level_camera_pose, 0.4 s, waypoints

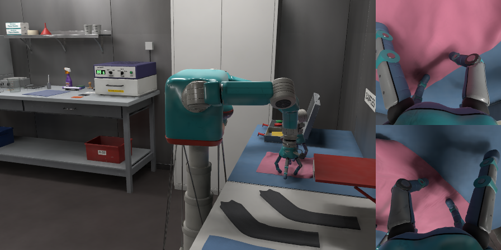R 456 616 1510, 0 100 0, -93 0 38, 51, tips 0 -33 122, 93 0 112, 0 31 122, -93 0 111. L 554 615 1721, 0 100 0, -93 0 37, 57, tips 0 35 123, 96 0 108, 0 -35 123, -96 0 108. Base. Camera 628, 0 25 97, 100 1 0
R614654628500600500407500538051t500500500i500500500m500500500r500500500 L638654680500600500407500537057t500500500i500500500m500500500r500500500 B500500500

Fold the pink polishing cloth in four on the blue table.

R614655628499600500407499537017t500511498i497500502m500487498r503500501 L638655680500600500407500537042t500499500m500505500r500500499
